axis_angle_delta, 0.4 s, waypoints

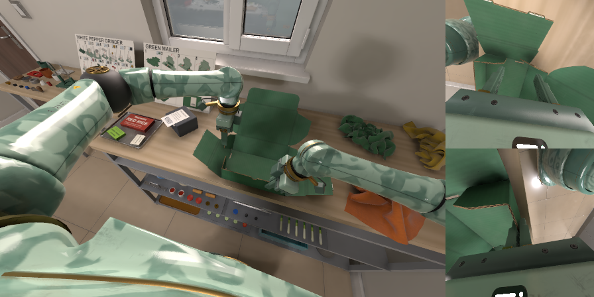R 400 -64 56, 0 35 -94, -100 1 0, 3. L 517 125 131, -1 -1 -100, 100 -1 -1, 62. Base. Head 17 52. Camera 123 22 563, 59 18 -78, 29 -96 0

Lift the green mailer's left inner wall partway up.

right position: 0.0 0.1 0.1; rotation: 0.55 0.83 0.05 0.2; gripper: 0.0
left position: 3.5 0.2 -0.6; rotation: -0.07 -0.86 0.50 0.8
base: 0.0 0.0 0.0
head: -0.2 0.0
